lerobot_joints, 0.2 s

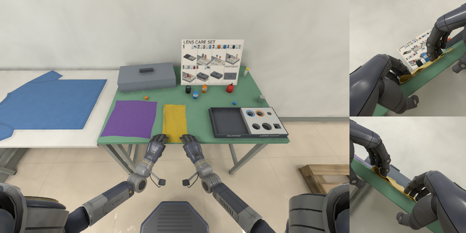R joints -63 -19 27 77 23 33 -12, 453 -47 828, 75 34 -57, 52 25 82, 42, tips 15 19 125, 21 76 126, 4 76 126, -13 74 122, -28 75 109. L joints -89 -26 37 77 -131 -40 154, 455 53 829, 75 -35 -57, -52 24 -82, 40, tips 15 -20 124, 21 -75 125, 4 -76 125, -12 -73 122, -27 -75 109. Torso joints 643. Base. Head 0 52. Camera 107 0 1498, 62 0 -78, 0 -100 0
{"right_j1.pos": -62.5, "right_j2.pos": -18.9, "right_j3.pos": 26.7, "right_j4.pos": 77.0, "right_j5.pos": 23.2, "right_j6.pos": 32.7, "right_j7.pos": -12.3, "right_grip.pos": 43, "right_thumb_x.pos": 15.3, "right_thumb_y.pos": 19.3, "right_thumb_z.pos": 124.7, "right_index_x.pos": 21.1, "right_index_y.pos": 76.0, "right_index_z.pos": 125.8, "right_middle_x.pos": 3.9, "right_middle_y.pos": 76.0, "right_middle_z.pos": 126.0, "right_ring_x.pos": -12.5, "right_ring_y.pos": 73.5, "right_ring_z.pos": 121.6, "right_little_x.pos": -27.6, "right_little_y.pos": 75.2, "right_little_z.pos": 109.3, "left_j1.pos": -88.6, "left_j2.pos": -25.7, "left_j3.pos": 37.0, "left_j4.pos": 76.8, "left_j5.pos": -130.8, "left_j6.pos": -39.8, "left_j7.pos": 154.4, "left_grip.pos": 42, "left_thumb_x.pos": 15.4, "left_thumb_y.pos": -20.2, "left_thumb_z.pos": 124.1, "left_index_x.pos": 21.1, "left_index_y.pos": -75.0, "left_index_z.pos": 124.9, "left_middle_x.pos": 4.4, "left_middle_y.pos": -76.2, "left_middle_z.pos": 125.0, "left_ring_x.pos": -12.3, "left_ring_y.pos": -73.0, "left_ring_z.pos": 122.0, "left_little_x.pos": -27.3, "left_little_y.pos": -74.9, "left_little_z.pos": 109.1, "t1.pos": 643.2, "forward.pos": 0.0, "left.pos": 0.0, "turn_left.pos": 0.0, "pan.pos": 0.0, "tilt.pos": 51.6}

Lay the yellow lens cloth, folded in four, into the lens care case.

{"right_j1.pos": -62.4, "right_j2.pos": -19.0, "right_j3.pos": 26.6, "right_j4.pos": 77.2, "right_j5.pos": 23.3, "right_j6.pos": 32.5, "right_j7.pos": -12.3, "right_grip.pos": 37, "right_thumb_x.pos": 15.3, "right_thumb_y.pos": 21.4, "right_thumb_z.pos": 124.7, "right_index_x.pos": 21.1, "right_index_y.pos": 72.0, "right_index_z.pos": 125.8, "right_middle_x.pos": 3.9, "right_middle_y.pos": 72.0, "right_middle_z.pos": 126.0, "right_ring_x.pos": -12.5, "right_ring_y.pos": 72.5, "right_ring_z.pos": 121.7, "right_little_x.pos": -27.6, "right_little_y.pos": 74.2, "right_little_z.pos": 109.3, "left_j1.pos": -88.3, "left_j2.pos": -25.8, "left_j3.pos": 36.8, "left_j4.pos": 77.3, "left_j5.pos": -130.6, "left_j6.pos": -39.5, "left_j7.pos": 154.1, "left_grip.pos": 35, "left_thumb_x.pos": 15.4, "left_thumb_y.pos": -27.2, "left_thumb_z.pos": 123.1, "left_index_x.pos": 21.1, "left_index_y.pos": -71.0, "left_index_z.pos": 124.8, "left_middle_x.pos": 4.4, "left_middle_y.pos": -74.2, "left_middle_z.pos": 125.0, "left_ring_x.pos": -12.4, "left_ring_y.pos": -70.8, "left_ring_z.pos": 122.0, "left_little_x.pos": -27.3, "left_little_y.pos": -73.7, "left_little_z.pos": 109.1, "t1.pos": 643.1, "forward.pos": 0.0, "left.pos": 0.0, "turn_left.pos": 0.0, "pan.pos": 0.1, "tilt.pos": 51.5}
